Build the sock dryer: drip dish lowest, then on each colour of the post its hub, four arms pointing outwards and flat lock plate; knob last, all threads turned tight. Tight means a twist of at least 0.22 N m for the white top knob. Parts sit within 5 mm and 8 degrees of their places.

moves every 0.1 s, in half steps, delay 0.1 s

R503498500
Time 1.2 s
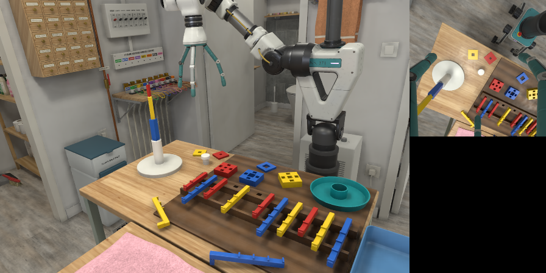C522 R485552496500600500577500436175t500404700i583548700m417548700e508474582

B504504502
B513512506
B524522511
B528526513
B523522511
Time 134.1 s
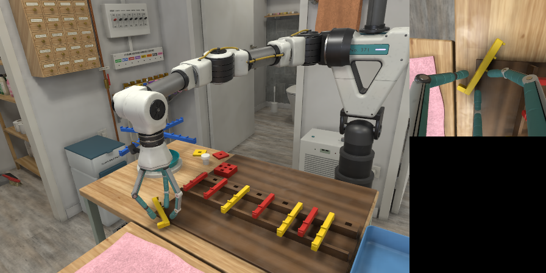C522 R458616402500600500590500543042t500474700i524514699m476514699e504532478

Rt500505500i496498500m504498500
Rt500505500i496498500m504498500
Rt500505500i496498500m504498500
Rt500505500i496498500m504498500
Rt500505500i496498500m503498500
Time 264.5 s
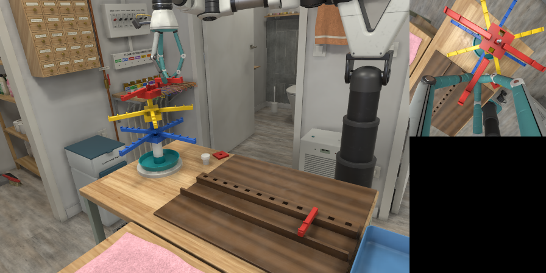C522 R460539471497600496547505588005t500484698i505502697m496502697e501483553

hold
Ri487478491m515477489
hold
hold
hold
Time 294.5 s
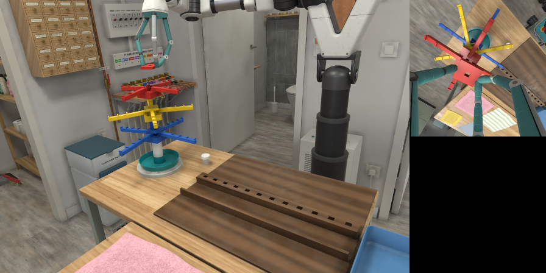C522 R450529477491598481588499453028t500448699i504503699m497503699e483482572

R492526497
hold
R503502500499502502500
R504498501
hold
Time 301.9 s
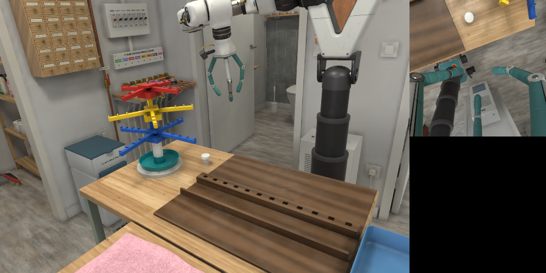C522 R512564497507597522488479597066t500460699i534519699m466519699e482495566

R510650500501412511500e505546474
R502640494501412511500
R490624487500412510500
R462596470498412509500
R433564452497412510500
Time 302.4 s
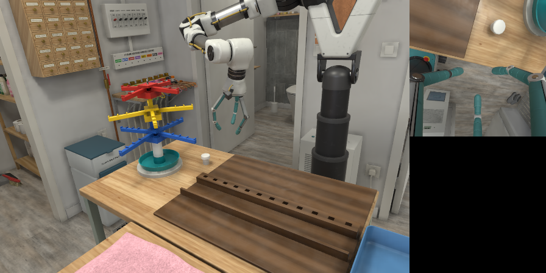C522 R510597495483596520429474565066t500460699i534519699m466519699e483508557

R412534441495416509500
R405516436495422509500
R416504445495434506500
R435500457495450506500
R461498475496470505500
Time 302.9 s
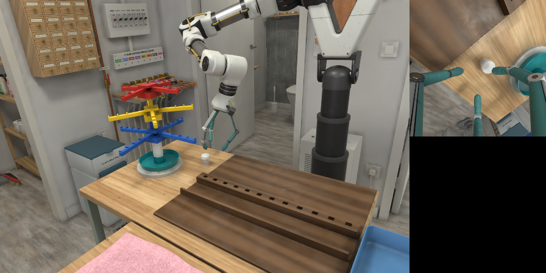C522 R492604483471595506407470521066t500460699i534519699m466519699e483506557

R483498486498486503500
hold
hold
R503498500500500500500
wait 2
R503508500501500498500t500505500i496498500m504498500
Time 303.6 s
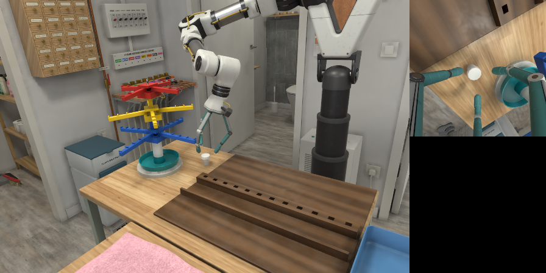C522 R487605479469595500405469509066t500460699i534519699m466519699e482504558

R503524500
R503538500502500497500t500505500i496498500
R501542498t500505500i496498500m504498500
R501532498t500505500i496498500m504498500
R503518500t500505500i496498500m504498500
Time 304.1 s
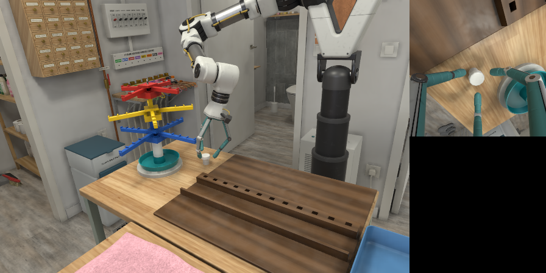C522 R487611479470596502405470508054t500468700i529517699m471517699e483507556

Rt500505500i496498500m504498500
Rt500505500i496498500m504498500
Rt500505500i496498500m504498500
Rt500505500i496498500m504498500
Rt500505500i496498500m503498500
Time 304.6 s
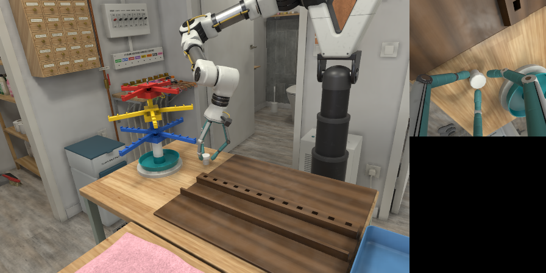C522 R487613479471596502405470508039t500476699i523513699m477514699e483508556

Rt500505500i496498500m503498500
Rt500505500i496498500m503498500
Rt500505500i496498500m503498500
Rt500502499i498499499m502499499
Rt500514495i481488493m519489493
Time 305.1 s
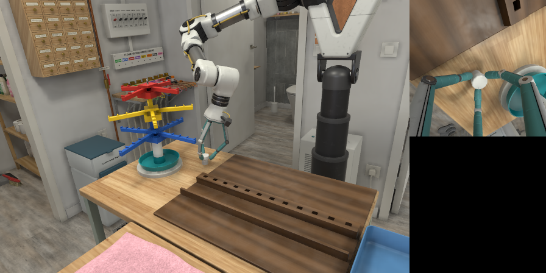C522 R487613479471596502405470508030t500482700i519512700m480512700e483508556

Rt500527489i466479484m535480484
Rt500534485i457475478m543475478
hold
Ri458476477
R504486501t500530487i458476477
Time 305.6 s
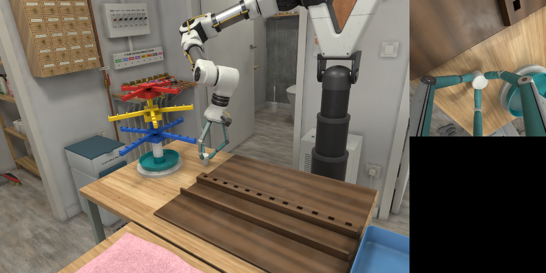C522 R487613479471596502405470508025t500485698i518511699m481511698e483508556

R504466501
R507432501500496500500m543476478
R513398500500492500500
R522370502501488498500
R527350501501486498500
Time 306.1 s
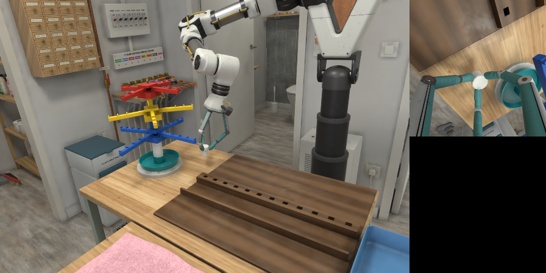C522 R488598479471596500404471505025t500485697i518510699m481511698e482502559

R530340501501484498500
R532338502501482498500
R522338502501482498500i457477478e496438525
R503338502501480498500
R472346501501480498500
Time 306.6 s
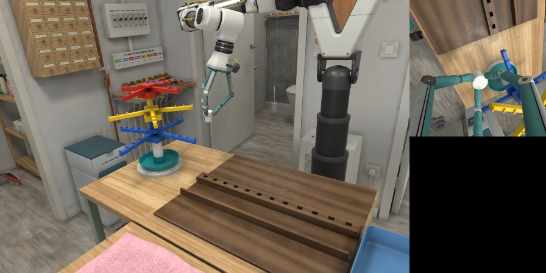C522 R493567479472596497404472494025t500485697i517511699m481511699e481493563

R438358502502482497500
R409370502502482497500t500529488i457476477m544477477
R392378502501482498500
R383388500500482500500
R376398502500482500500
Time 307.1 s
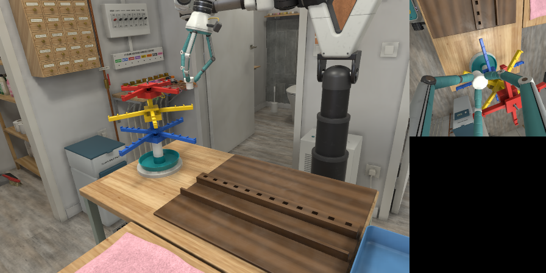C522 R474536479475596494406474478025t500485697i518511699m482511698e482481570

R372418501501482498500
R370444500501482498500i456477477
R388468501502486501500
R415486502500490503500
R450494502500494503500
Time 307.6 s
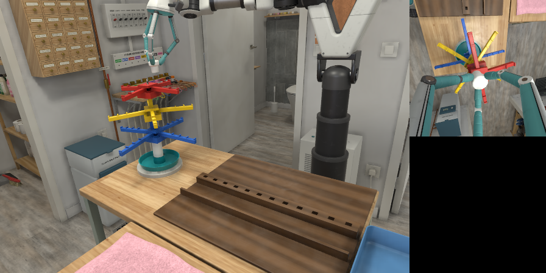C522 R450525479477597492408476468025t500485697i517511699m481511698e482479569

R478496503
hold
R503498500
hold
Rt500528489i456478477m545477477
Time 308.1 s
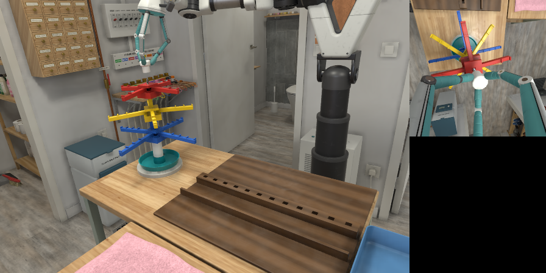C522 R445525479476597491409475466025t500485697i517511699m482511698e482479569

hold
hold
R503504502498500503500
R502512504
R502520504498500503500
R502524501
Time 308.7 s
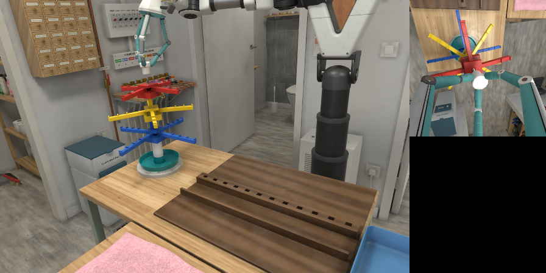C522 R444527480475596490410473467025t500485697i517511699m482512698e482479570

R503526500499500502500i455478476m545478477
R503528500
R504526501
R504522501
hold
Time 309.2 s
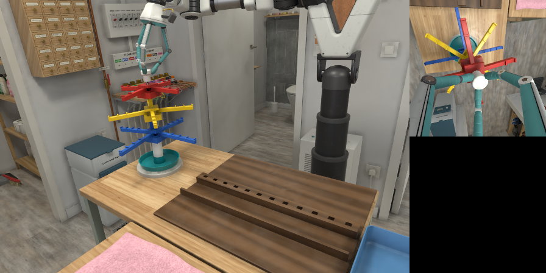C522 R444533480475596490410473467025t500485697i517511699m482512698e483480572

R503506500
hold
hold
R503498500500498500500t500519493i467484485m533485486
R503498500502496501500t500506498i490495497m510495497
R503498500502494501500t500499500i501500500m499500500
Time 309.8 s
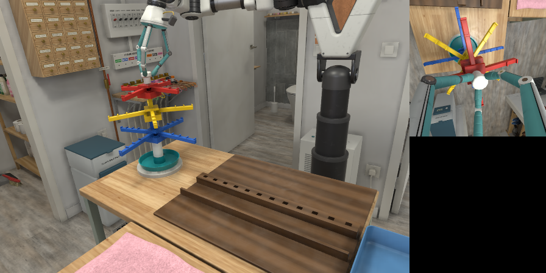C522 R444534480475596490410472467026t500485697i517511699m481512699e483481572

R503498500502492501500t500499500i501500500m499501500
R503498500502490501500t500499500i501501500m499501500
R503498500503488500500t500498500i502501500m499501500
R501498498508482493500t500492500i506503500m495503500
R497498498511476489500t500488501m494504500
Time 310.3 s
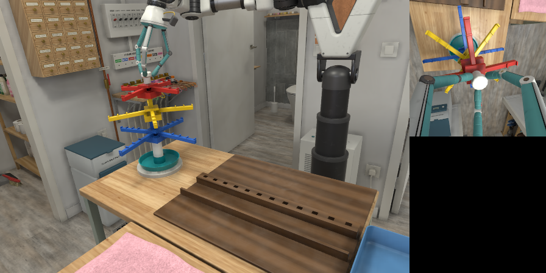C522 R444534480475596489412472461032t500482698i520513699m478513699e483481572

R495496496514472483500i504501500m496502500
R495496496515470481500i502500500m500500501
R495494496513468480500t500499501e489496466
R495496496512468481500m501499500
R494496498512468481500
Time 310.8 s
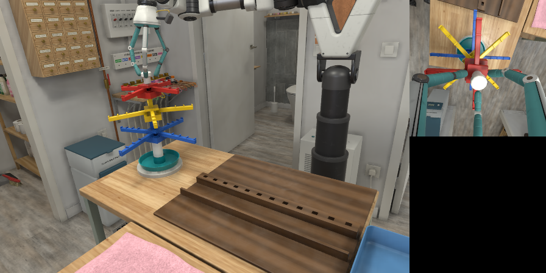C522 R443534479489599495421489440047t500470699i526515699m474515700e480481564

R495496496509470482500
R498496499508478486500
R501496498
hold
hold
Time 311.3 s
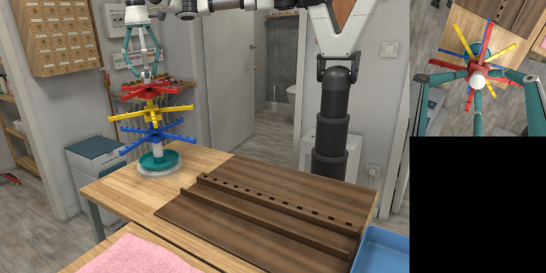C522 R443534479500600500431500427047t500470700i526515699m474515699e479481558

hold
R503498500500504500500t500503500i498499500m502499500
R503498500500508500500t500508500i493496500m507496500
R503498500500512500500t500512500i490494500m510494500
R504496501499522502500t500501500i499499500m501499500
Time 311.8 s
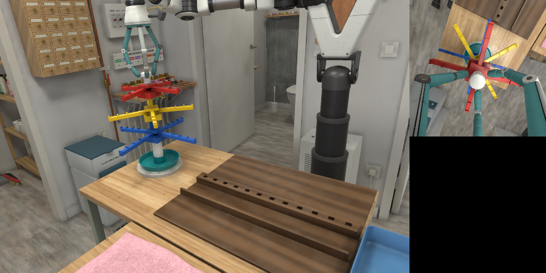C522 R443534479500600500430500429037t500476700i522513699m478513699e479481558

R504496501499560502500t500509497i490494497m511494497
R504498501499602502500t500521492i476486490m525485489
R503498500500632500500t500534486i460477480m540476480
R503496500500644500500t500535486i459477479m540475478
R504496498500648500500t500527490i468482485m531479485
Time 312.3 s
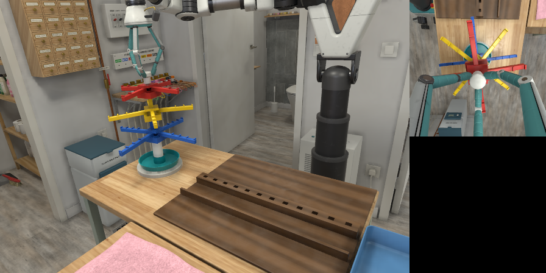C522 R443534479500600500402500481026t500480698i517509698m484511698e479481558

R503496500500648500500t500523492i472484487m528481487
R503496500500648500500
R503496500500648500500m528480487
R506496499500648500500
R506498499500648500500e500498503
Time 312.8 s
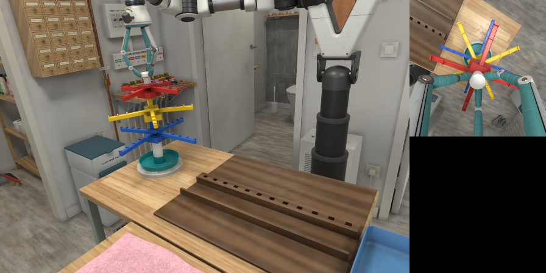C522 R443534479500600500430500571027t500480698i517510698m483511698e479482558

R506498499500648500500
R506496499500650500500t500525491i469483486m530479485
R504496498500650500500t500529490i465480483m534476483
R504496498500648500500t500532488i461478480m537474480
R504498498502648501500t500533486i459477478m539473478
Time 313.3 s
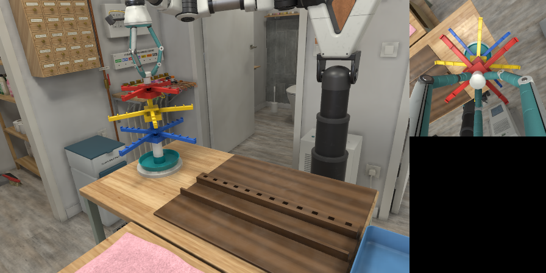C522 R443534479501600500531500595026t500481698i517510698m484511698e479482558

R506498499502648501500t500533487
R506498499500648500500
R506496499499648502500
R504496498500648500500
R504498498500650500500
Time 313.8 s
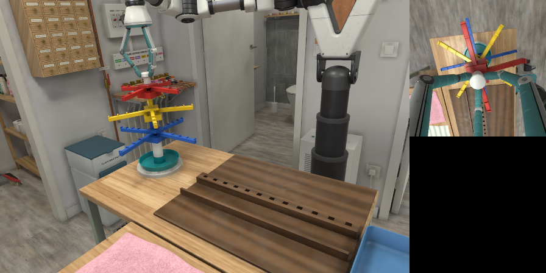C522 R443534479500600500600500506026t500481698i516510698m484511698e479483558

R504498498500650500500e500500500
R504498498500648500500
R504498498500648500500
R504498498500648500500
R504498498500648500500m538472478
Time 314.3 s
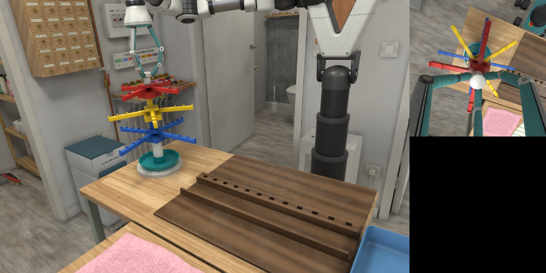C522 R443534479500600500560500420026t500481698i517510698m484511698e479483558

R504498498500640500500
R503498500500600500500
R503498500500554500500
hold
hold
